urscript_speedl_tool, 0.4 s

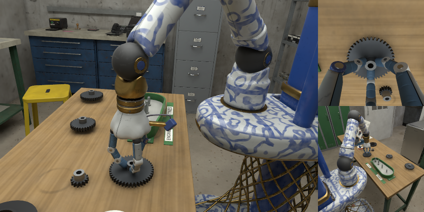R -52 358 458, 0 100 1, -55 0 -83, 17, tips 0 -18 146, 14 9 147, -12 7 146. Base. Camera 387, 2 40 91, 100 -5 0

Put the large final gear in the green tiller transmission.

speedl(in_tool([-0.013, -0.022, -0.148, 0.00, 0.00, 0.00]), a=5)
rq_move(252)
set_thumb([0.000, 0.013, -0.010])
set_index([-0.015, -0.013, -0.015])
set_middle([0.015, -0.008, -0.014])
set_base([0.000, 0.000, 0.000])
